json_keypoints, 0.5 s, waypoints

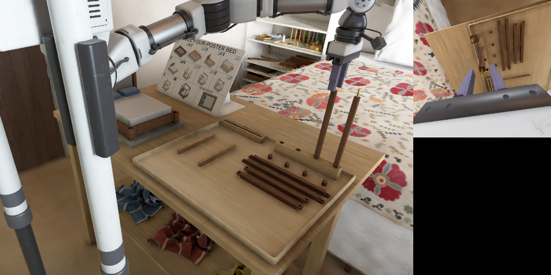R 735 -434 293, 1 0 -100, -97 26 -1, 34. Base. Camera -175 -510 571, 77 40 -49, 49 -87 5
{"arm": {"points": [734.0, -433.8, 412.6, 761.0, -440.7, 292.7, 708.5, -426.7, 292.4]}, "base": [0.0, 0.0, 0.000]}

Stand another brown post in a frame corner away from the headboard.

{"arm": {"points": [734.4, -433.6, 355.6, 761.3, -440.6, 235.8, 708.9, -426.6, 235.5]}, "base": [0.1, 0.0, 0.000]}
